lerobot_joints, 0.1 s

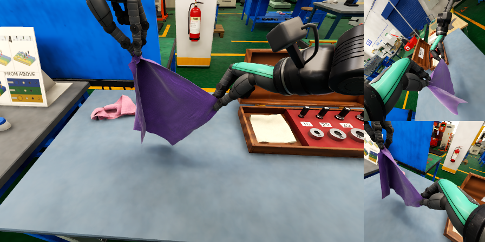R joints 131 65 -113 133 76 -39 74, 443 -52 217, 0 51 -86, 96 24 14, 0, tips 14 43 126, 24 50 126, 5 49 126, -10 43 56, -22 42 51. L joints 102 59 -63 104 120 -71 -23, 464 118 331, 8 -25 -97, -29 92 -26, 0, tips 14 -39 125, 24 -47 124, 2 -47 125, -10 -43 56, -22 -42 51. Torso joints 229. Base. Head 4 36. Camera 149 6 443, 72 6 -70, 7 -100 -1
{"right_j1.pos": 131.3, "right_j2.pos": 64.8, "right_j3.pos": -113.2, "right_j4.pos": 133.2, "right_j5.pos": 76.4, "right_j6.pos": -38.5, "right_j7.pos": 74.0, "right_grip.pos": 0, "right_thumb_x.pos": 14.4, "right_thumb_y.pos": 42.8, "right_thumb_z.pos": 125.5, "right_index_x.pos": 24.1, "right_index_y.pos": 50.4, "right_index_z.pos": 125.6, "right_middle_x.pos": 4.9, "right_middle_y.pos": 49.4, "right_middle_z.pos": 126.3, "right_ring_x.pos": -10.0, "right_ring_y.pos": 43.2, "right_ring_z.pos": 55.8, "right_little_x.pos": -21.9, "right_little_y.pos": 41.8, "right_little_z.pos": 50.5, "left_j1.pos": 101.6, "left_j2.pos": 59.3, "left_j3.pos": -62.6, "left_j4.pos": 104.3, "left_j5.pos": 120.5, "left_j6.pos": -70.7, "left_j7.pos": -22.8, "left_grip.pos": 0, "left_thumb_x.pos": 13.6, "left_thumb_y.pos": -39.0, "left_thumb_z.pos": 125.2, "left_index_x.pos": 24.5, "left_index_y.pos": -46.7, "left_index_z.pos": 124.5, "left_middle_x.pos": 2.3, "left_middle_y.pos": -46.9, "left_middle_z.pos": 125.2, "left_ring_x.pos": -9.9, "left_ring_y.pos": -43.3, "left_ring_z.pos": 56.0, "left_little_x.pos": -21.9, "left_little_y.pos": -41.8, "left_little_z.pos": 50.7, "t1.pos": 228.8, "forward.pos": 0.0, "left.pos": 0.0, "turn_left.pos": 0.0, "pan.pos": 4.0, "tilt.pos": 36.0}

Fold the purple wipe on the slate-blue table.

{"right_j1.pos": 134.7, "right_j2.pos": 63.2, "right_j3.pos": -111.5, "right_j4.pos": 134.0, "right_j5.pos": 76.2, "right_j6.pos": -45.2, "right_j7.pos": 74.1, "right_grip.pos": 0, "right_thumb_x.pos": 17.4, "right_thumb_y.pos": 65.0, "right_thumb_z.pos": 117.2, "right_index_x.pos": 21.5, "right_index_y.pos": 40.4, "right_index_z.pos": 121.9, "right_middle_x.pos": 4.9, "right_middle_y.pos": 38.8, "right_middle_z.pos": 120.4, "right_ring_x.pos": -10.2, "right_ring_y.pos": 42.9, "right_ring_z.pos": 55.5, "right_little_x.pos": -21.5, "right_little_y.pos": 41.5, "right_little_z.pos": 50.8, "left_j1.pos": 101.3, "left_j2.pos": 62.9, "left_j3.pos": -62.9, "left_j4.pos": 108.8, "left_j5.pos": 117.7, "left_j6.pos": -68.0, "left_j7.pos": -17.6, "left_grip.pos": 0, "left_thumb_x.pos": 17.3, "left_thumb_y.pos": -61.1, "left_thumb_z.pos": 116.6, "left_index_x.pos": 20.2, "left_index_y.pos": -38.5, "left_index_z.pos": 120.8, "left_middle_x.pos": 4.7, "left_middle_y.pos": -38.5, "left_middle_z.pos": 120.5, "left_ring_x.pos": -10.2, "left_ring_y.pos": -42.6, "left_ring_z.pos": 55.9, "left_little_x.pos": -21.2, "left_little_y.pos": -41.0, "left_little_z.pos": 51.4, "t1.pos": 228.8, "forward.pos": 0.2, "left.pos": -0.2, "turn_left.pos": 0.0, "pan.pos": 4.0, "tilt.pos": 35.9}
